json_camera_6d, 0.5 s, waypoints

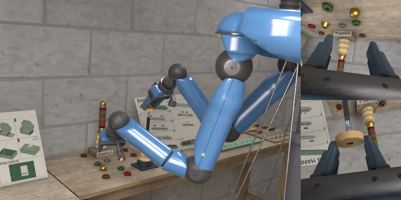R -5 25 1581, -51 60 62, -73 8 -68, 47. L -166 194 1457, -25 53 81, -96 -2 -27, 63. Base. Camera 622, 8 -98 -20
{"right": {"position": [-0.005, 0.025, 1.581], "rotation": [0.454, 0.797, -0.399, -0.730, 0.076, -0.679], "gripper": 0.047}, "left": {"position": [-0.166, 0.194, 1.457], "rotation": [0.125, 0.851, -0.511, -0.961, -0.024, -0.275], "gripper": 0.063}, "base": [0.000, 0.000, 0.000]}

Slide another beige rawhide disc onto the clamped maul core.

{"right": {"position": [-0.017, 0.152, 1.605], "rotation": [0.455, 0.796, -0.399, -0.730, 0.076, -0.679], "gripper": 0.042}, "left": {"position": [-0.166, 0.194, 1.457], "rotation": [0.125, 0.851, -0.511, -0.961, -0.024, -0.275], "gripper": 0.063}, "base": [0.000, 0.000, 0.000]}
